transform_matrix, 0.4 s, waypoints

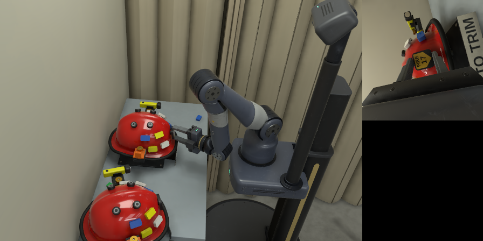R 415 -28 134, 86 -50 -10, -12 0 -99, 47. Base. Camera 362 1166 1125, 2 -79 -61, -100 -7 5
matrix: -0.495 -0.119 0.861 0.415 -0.867 0.003 -0.498 -0.028 0.057 -0.993 -0.104 0.134; gripper: 0.047
base: 0.000 0.000 0.000

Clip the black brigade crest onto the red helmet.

matrix: -0.494 -0.119 0.861 0.420 -0.868 0.003 -0.497 -0.028 0.057 -0.993 -0.105 0.133; gripper: 0.037
base: 0.000 0.000 0.001
